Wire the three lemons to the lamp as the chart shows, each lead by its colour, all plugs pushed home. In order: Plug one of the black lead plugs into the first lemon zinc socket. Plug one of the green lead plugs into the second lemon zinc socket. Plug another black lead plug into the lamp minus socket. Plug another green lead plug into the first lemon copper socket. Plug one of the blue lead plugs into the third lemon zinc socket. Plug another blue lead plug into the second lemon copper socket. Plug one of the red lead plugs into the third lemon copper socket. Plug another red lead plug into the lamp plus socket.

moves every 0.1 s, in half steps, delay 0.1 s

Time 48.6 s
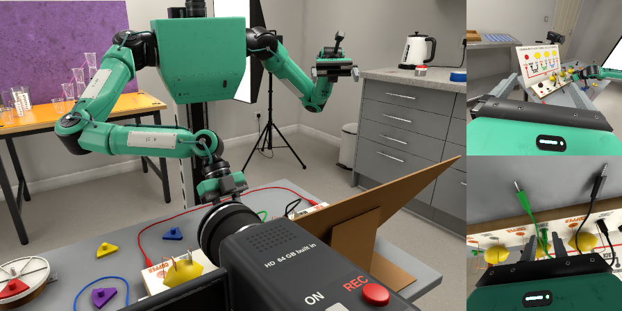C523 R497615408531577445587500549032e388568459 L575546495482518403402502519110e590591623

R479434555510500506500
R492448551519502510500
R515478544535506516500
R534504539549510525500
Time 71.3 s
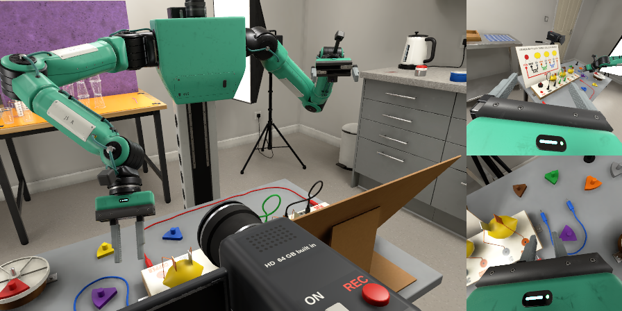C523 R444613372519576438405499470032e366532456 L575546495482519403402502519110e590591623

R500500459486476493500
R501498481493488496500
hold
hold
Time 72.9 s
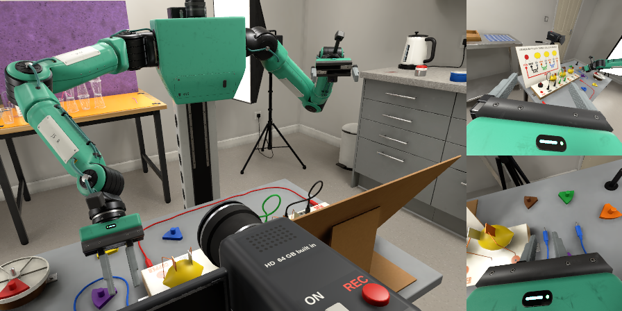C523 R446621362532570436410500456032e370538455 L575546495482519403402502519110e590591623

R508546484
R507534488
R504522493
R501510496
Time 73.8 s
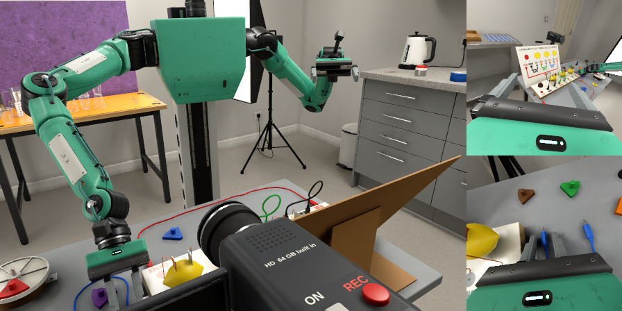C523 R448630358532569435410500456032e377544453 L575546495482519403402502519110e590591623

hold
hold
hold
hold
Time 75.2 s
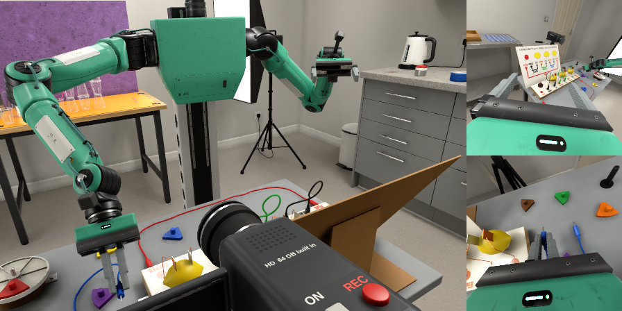C523 R442613362531569435407508464011e364535456 L575546495482518403402502519110e590591623

R472434513522544457500
R473440509525550451500
R476442504526554448500
R478444501528556448500
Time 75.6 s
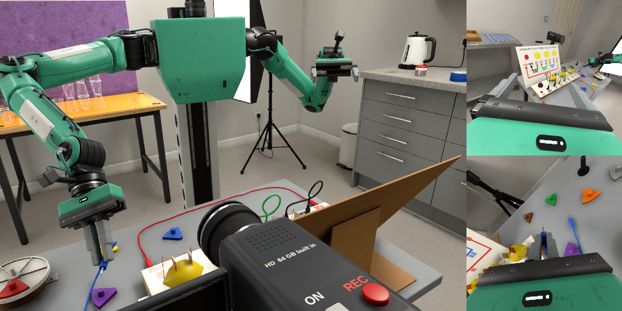C523 R437600364532570436410543502011e355533461 L575546495482519403402502519110e590591623

R479444499528556448500
R480444495526556448500e487494507
R485444491526556448500e493490504
R491442488526556448500
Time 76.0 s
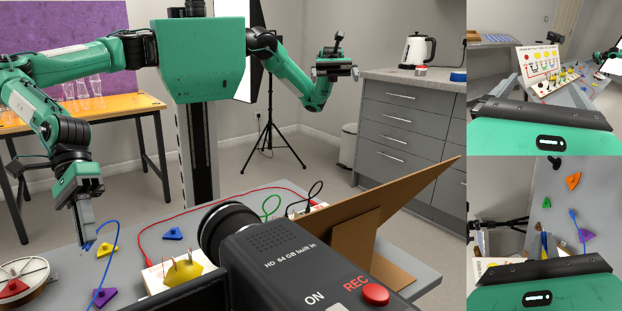C523 R433589362532570437441567545011e352532463 L575546495482519403402502519110e590591623

R495442487528556448500
R499442486528556448500
R502444485528556448500
R508444484526556448500
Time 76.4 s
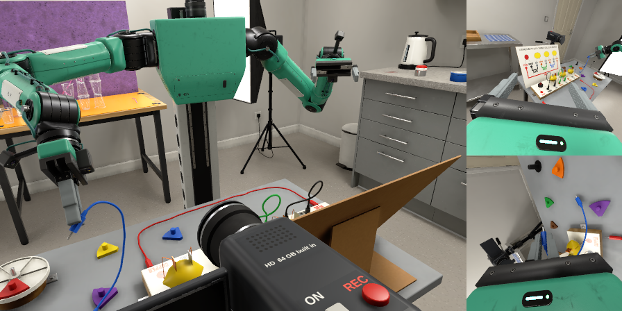C523 R433577359533571438493567573011e353531463 L575546495482519403402502519110e590591623

R512442483527556450500e521488486
R515442486529556450500e525484484
R515442486529556450500
R513444486528558448500
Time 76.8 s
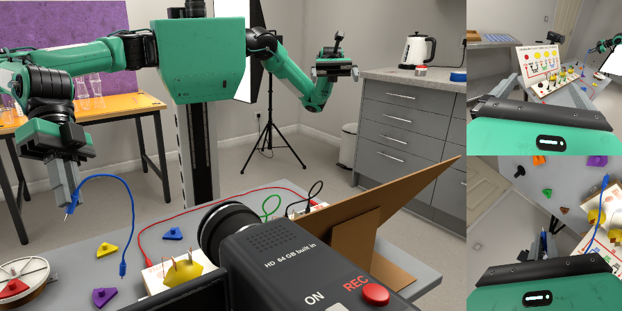C523 R436566355534572439546544577011e357529460 L575546495482519403402502519110e590591623

R511442487527556450500
R508448490526550454500
R504456493521544462500
R499468496516532471500
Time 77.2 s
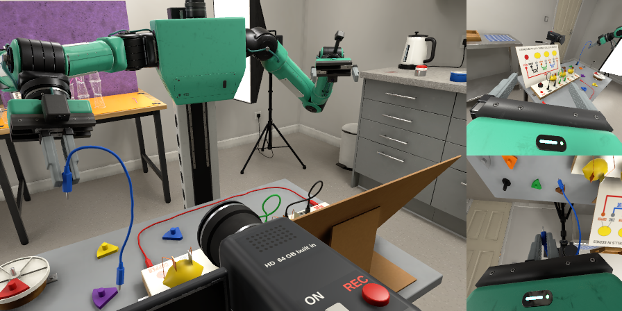C523 R438555352534572439581510558011e361527458 L575546495482519403402502519110e590591623

R498478499510520481500
R498488500504510491500
hold
hold
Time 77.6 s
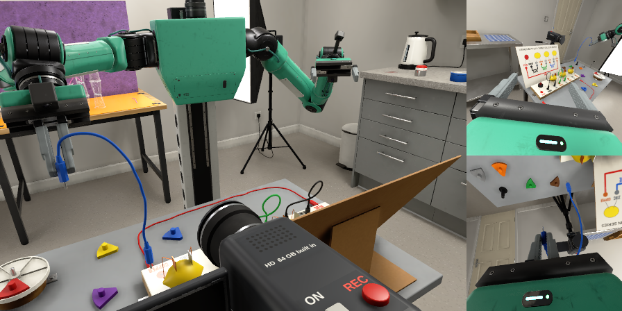C523 R438553352534572439587500549011e361526457 L575546495482519403402502519110e590591623

hold
hold
hold
hold
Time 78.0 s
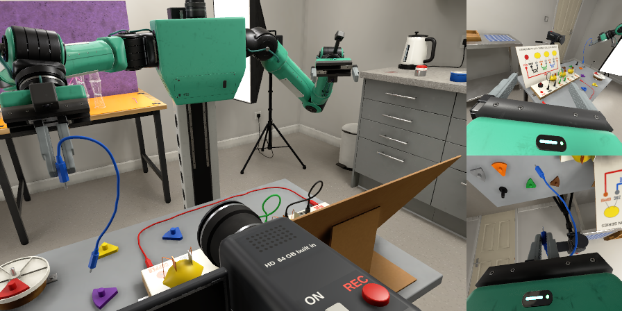C523 R438553352534572439587501550011e361527458 L575546495482519403402502519110e590591623

hold
hold
hold
hold
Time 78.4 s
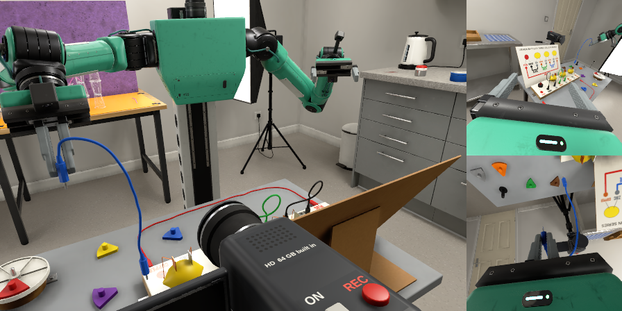C523 R438553352534572439587501550011e361527458 L575546495482519403402502519110e590591623

hold
hold
R500498515
R500498531
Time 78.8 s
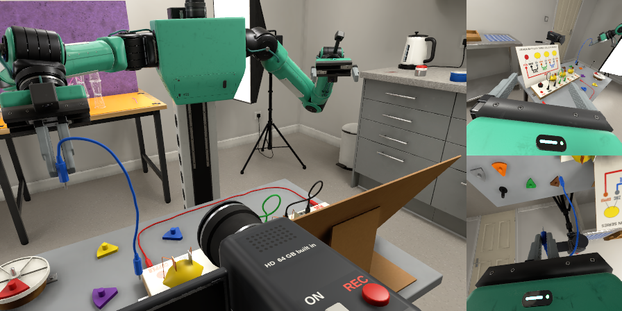C523 R438553353534572439587501550011e360527458 L575546495482519403402502519110e590591623

R497498554e466494519
R497498577
R496496600
R495498613
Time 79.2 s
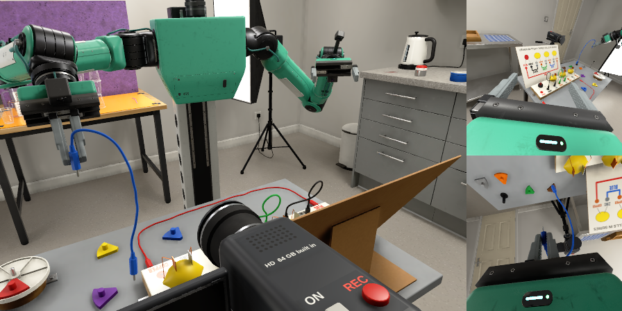C523 R437553368534571439587501549011e350526464 L575546495482518403402502519110e590591623

R499498618
R503502619e452498539
R513506616e463494532
R524508612
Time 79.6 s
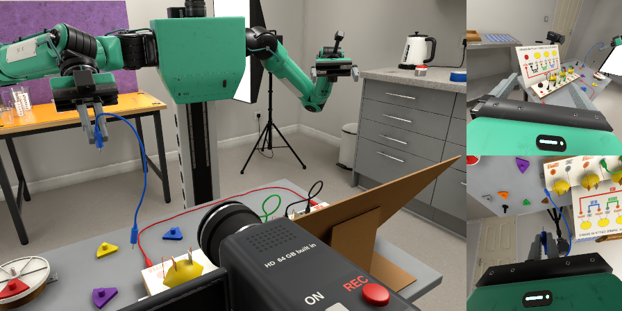C523 R438553392534571439587501549011e339526472 L575546495482519403402502519110e590591623

R539512608
R552516602
R562518600
R565520597
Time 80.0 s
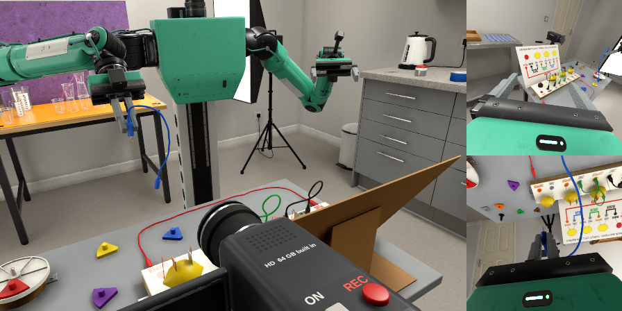C523 R447556413534571439587501550011e340527472 L575546495482519403402502519110e590591623

R562518592e539504467
R558518584e541502465
R549514574 Le500500498
R543516565e542510469
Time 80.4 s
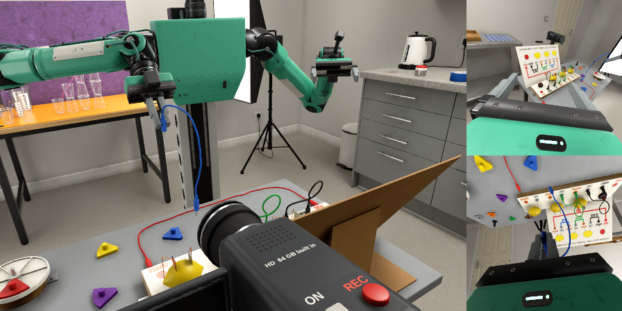C523 R459560431534572439587501550011e348528465 L575546495482519403402502519110e591592622

R535520551 Le495494503
R526536539
R518544522
R511562510
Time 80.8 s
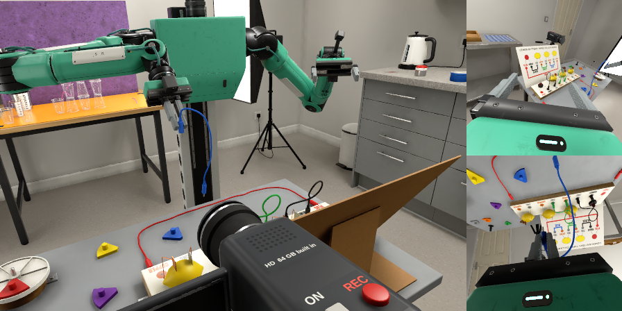C523 R466567439534572439587501550011e355531461 L575546495482518403402502519110e590591623

R504568491
R502572477
R504570458
R503566439
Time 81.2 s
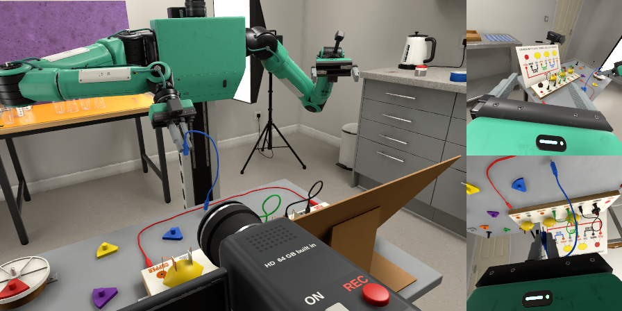C523 R467582434534572439587501550011e356539462 L575546495482519403402502519110e590591623

R505562420
R506558408e515516494
R508556399e522514490
R507554397e526518489
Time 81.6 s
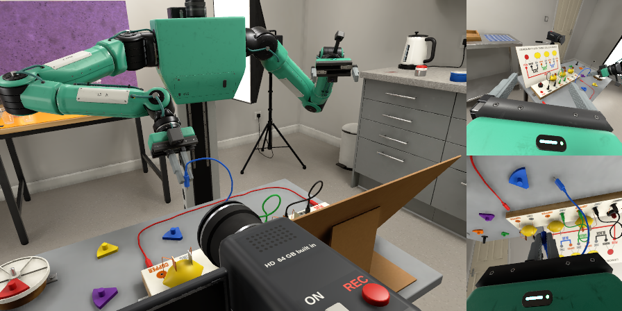C523 R469595416534572439587501550011e358543461 L575546495482519403402502519110e590591623

R508554399e535516485
R507552403
R505548414
R505544429
